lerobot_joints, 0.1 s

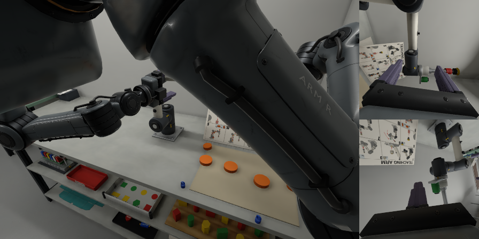R joints 0 44 15 111 -63 3 49, 514 -295 402, 62 69 -38, -74 68 2, 0. L joints -3 7 -69 114 61 -7 -110, 419 -43 375, 99 -14 2, -3 -8 100, 84. Torso joints 611. Base. Camera -113 -387 585, 74 44 -51, 49 -87 -5
{"right_j1.pos": -0.2, "right_j2.pos": 44.4, "right_j3.pos": 14.8, "right_j4.pos": 111.0, "right_j5.pos": -63.0, "right_j6.pos": 3.0, "right_j7.pos": 49.0, "right_grip.pos": 0, "left_j1.pos": -2.8, "left_j2.pos": 6.7, "left_j3.pos": -68.6, "left_j4.pos": 114.0, "left_j5.pos": 61.2, "left_j6.pos": -7.2, "left_j7.pos": -109.6, "left_grip.pos": 89, "t1.pos": 611.3, "forward.pos": 0.0, "left.pos": 0.0, "turn_left.pos": 0.0}

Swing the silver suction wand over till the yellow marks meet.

{"right_j1.pos": 9.3, "right_j2.pos": 44.5, "right_j3.pos": 9.8, "right_j4.pos": 105.6, "right_j5.pos": -64.1, "right_j6.pos": 9.7, "right_j7.pos": 47.4, "right_grip.pos": 0, "left_j1.pos": -2.9, "left_j2.pos": 6.9, "left_j3.pos": -68.7, "left_j4.pos": 114.0, "left_j5.pos": 61.4, "left_j6.pos": -6.4, "left_j7.pos": -109.5, "left_grip.pos": 89, "t1.pos": 611.2, "forward.pos": 0.2, "left.pos": 0.1, "turn_left.pos": 0.0}
